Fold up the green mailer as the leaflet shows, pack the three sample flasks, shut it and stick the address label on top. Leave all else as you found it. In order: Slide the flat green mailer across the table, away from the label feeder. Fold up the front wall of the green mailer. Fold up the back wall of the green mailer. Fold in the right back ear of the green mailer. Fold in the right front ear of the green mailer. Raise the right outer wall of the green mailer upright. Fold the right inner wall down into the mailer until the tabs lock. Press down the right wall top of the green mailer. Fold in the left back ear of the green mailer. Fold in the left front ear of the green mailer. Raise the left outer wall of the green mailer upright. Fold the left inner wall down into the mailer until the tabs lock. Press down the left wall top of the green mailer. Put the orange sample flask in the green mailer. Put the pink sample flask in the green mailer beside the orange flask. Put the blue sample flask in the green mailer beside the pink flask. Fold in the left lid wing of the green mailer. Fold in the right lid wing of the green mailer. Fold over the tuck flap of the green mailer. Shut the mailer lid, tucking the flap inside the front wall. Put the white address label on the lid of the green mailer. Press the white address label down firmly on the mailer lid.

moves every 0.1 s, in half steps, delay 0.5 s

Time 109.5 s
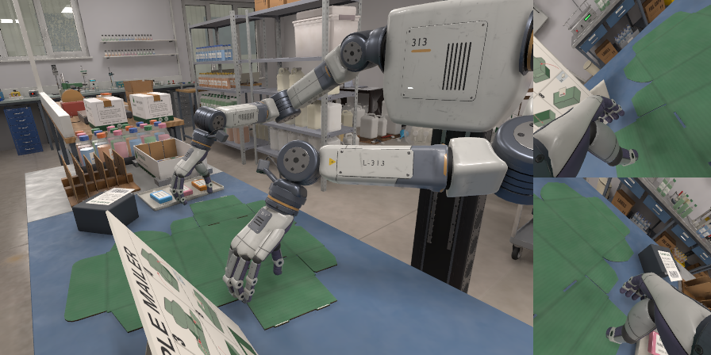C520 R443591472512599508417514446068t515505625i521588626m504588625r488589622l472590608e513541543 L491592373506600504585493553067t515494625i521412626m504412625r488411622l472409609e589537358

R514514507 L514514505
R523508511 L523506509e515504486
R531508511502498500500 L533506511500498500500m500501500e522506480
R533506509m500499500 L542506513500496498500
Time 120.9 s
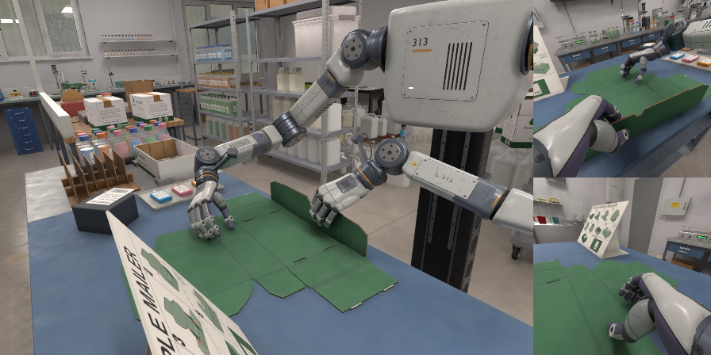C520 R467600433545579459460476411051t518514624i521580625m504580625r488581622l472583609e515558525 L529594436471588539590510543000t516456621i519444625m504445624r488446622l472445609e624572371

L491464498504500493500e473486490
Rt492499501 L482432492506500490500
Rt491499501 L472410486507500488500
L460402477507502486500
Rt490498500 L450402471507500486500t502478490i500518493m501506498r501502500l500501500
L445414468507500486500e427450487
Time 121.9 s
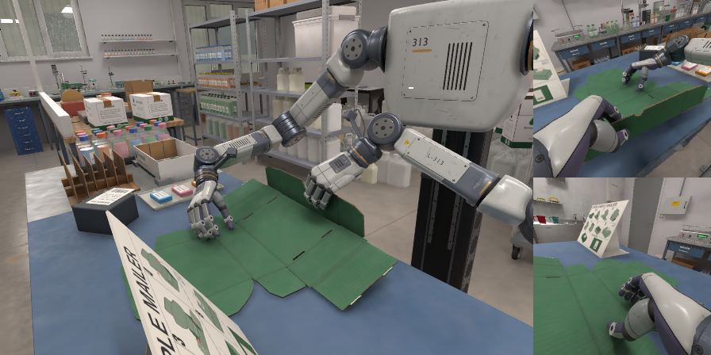C520 R467599433545580459460477411051t518514625i521580625m504580625r488581622l472583609e515558525 L525578433478588543590501543000t516456622i519444625m504445624r487447621l472445609e613566369

L493496498
Rt487497498 L503506503t502475488i498518492m501506497
L513516509499500502500
Rt486497499 L529534520498500507500
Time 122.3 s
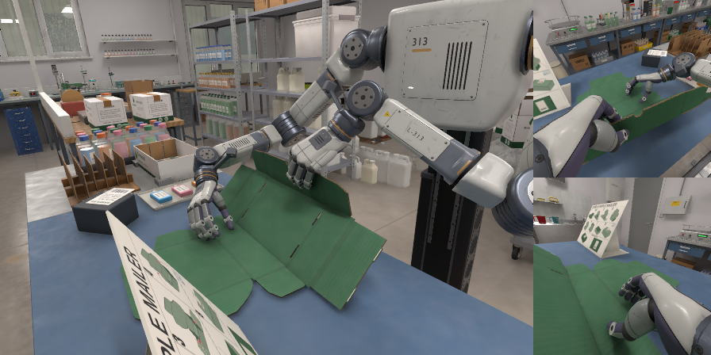C520 R467599433545579459460477411051t518514625i521580625m504580625r488581622l472583609e515558525 L515564428485587547590492543000t515457622i518444625m504446624r488447622l472446609e601558367

L541552527494500510500
Rt486498499 L549574532493500512500
R499510502 L546588530493500512500e570544510
R494484516 L541600525493500512500e572542510
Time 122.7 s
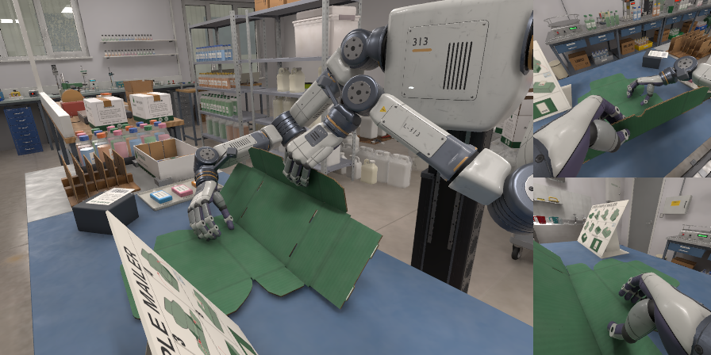C520 R467599433545579459460477411051t517514624i521580625m504580625r488581622l472583609e515558525 L514562427486587547590491543000t516457623i521445625m504446624r488448622l472447609e600557367

R481456531496502501500t486498499 L529598520492500510500e566534511
R458446547491512498500t493497500 L517584512494500508500e552526512
R437456556486524495500t508500501 L510562508496500507500e535516510
R424474559484532494500t512502501 L504538501
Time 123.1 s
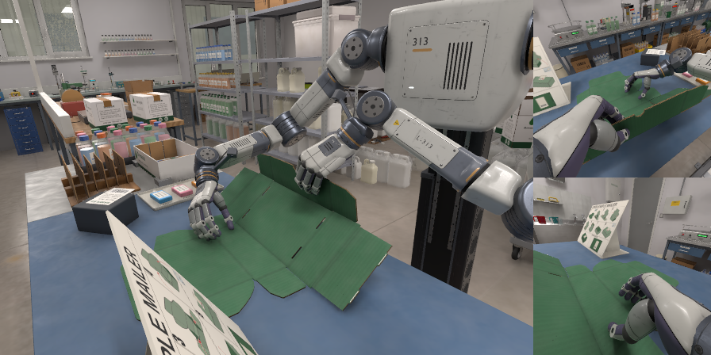C520 R467599433545579459460477411052t516513624i521580625m504580625r488581622l472583609e515558525 L522571432481588544590498544000t516457623i520445625m505446624r488447622l472447609e608563368

R418486554484534494500t510502501 L502522500
R416498545484534494500 L500514498t503474486r500501500
R416504536484536492500
R420514519484536492500
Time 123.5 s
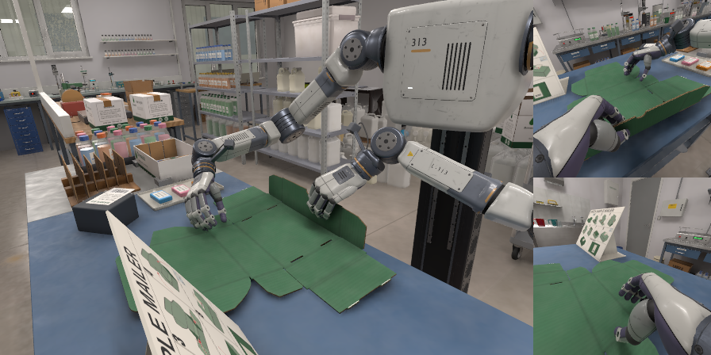C520 R463593437544578456458475413054t502511623i521580625m504580625r488581622l472583609e515555529 L528589436474588540590507543000t516458623i520445625m505446624r488447622l472447609e621570370

R420520503482536492500
R426530485484534494500
R429536472486532493500
R439536469488528495500
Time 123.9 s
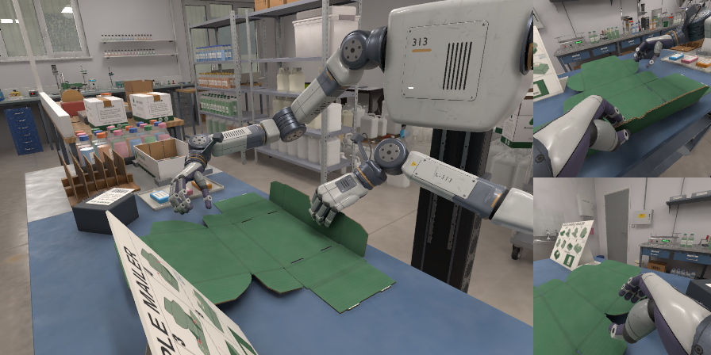C520 R448589448536571439439469427052t514513624i521580625m504580625r488581622l472583609e516555530 L528593436471587539590510543000t516458623i520446625m505446624r488447622l472447609e624571371

R452530472491522496500
R472518484493514498500
R488508493
hold
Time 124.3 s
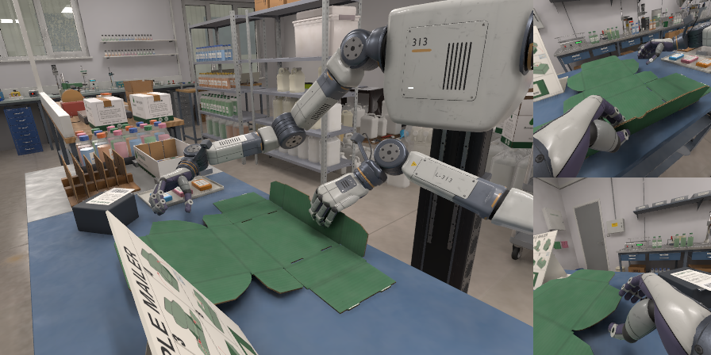C520 R432592449523561424422465448052t514513624i521580625m504580625r488581622l472583609e515560522 L528593436471587539590510543000t516458623i520446625m505446624r488446623l472447609e624571371

hold
hold
Lt502474487i499518491m500505498
hold
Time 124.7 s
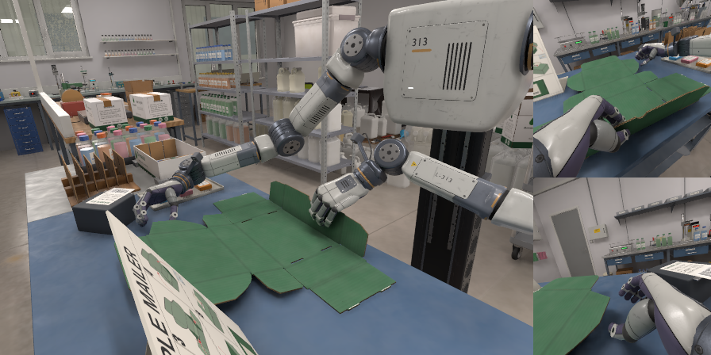C520 R422597444513555417414465463052t514513624i521580625m504580625r488581622l472583609e512562511 L528593436471587539590510543000t516458623i520446625m505446624r488446623l472447609e624571371

R498504499 Li497517492
Li493513494
hold
R498502500 Lt499472486i495515493r500502499
hold
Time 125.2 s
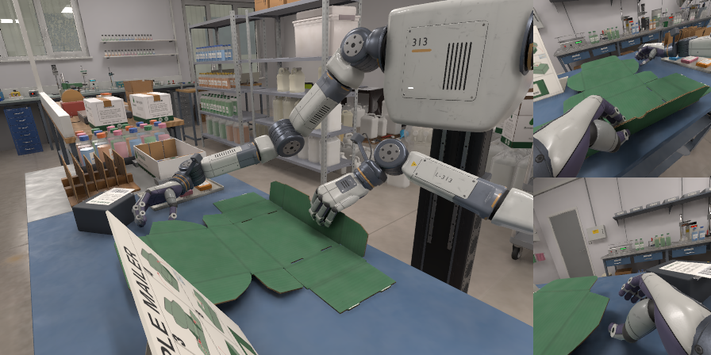C520 R422597444513554417414465464052t514513624i521580625m504580625r488581622l472583609e512562511 L529593436471588539590510543000t517458623i523446625m505446624r488446623l472447609e624571371

hold
R498508492
R498514484
R505514476
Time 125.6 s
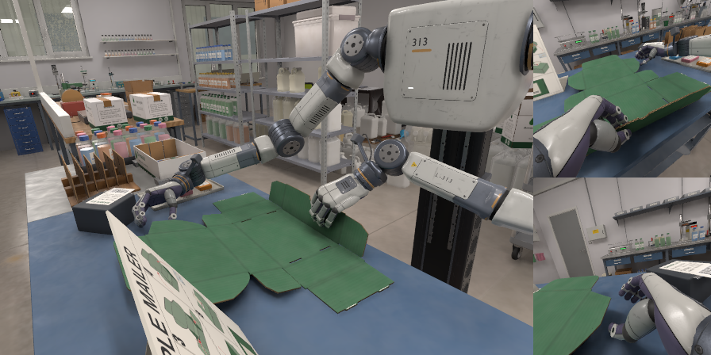C520 R422597444513554417414465464052t514513624i521580625m504580625r488581622l472583609e512562510 L529594436472588539590510543000t518459623i523446625m504446624r488446623l472447609e624571371

R510504473
R512484466500496498500e504500507 Lt498473486i493516492
R512464462497492497500
R514456474492482492500
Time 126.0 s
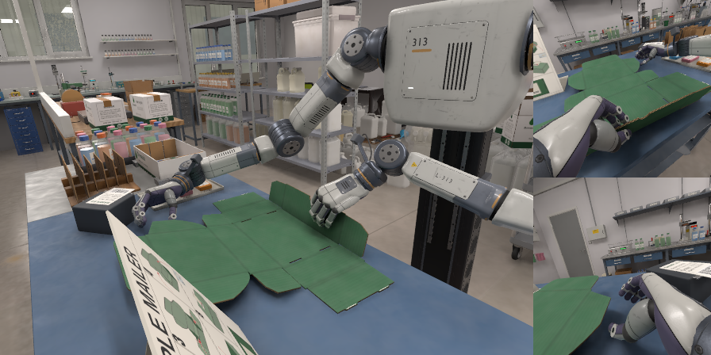C520 R422597443513554417414465464052t514513624i521580625m504580625r488581622l472583609e512562510 L529594436472588539590510543000t519459623i526447625m504446624r487446623l472447609e624571371

R522460489486472485500t501500500
R531466499485466481500
R536468497487464480500t502500500 Lt498472486i492517491
R542472494489464480500
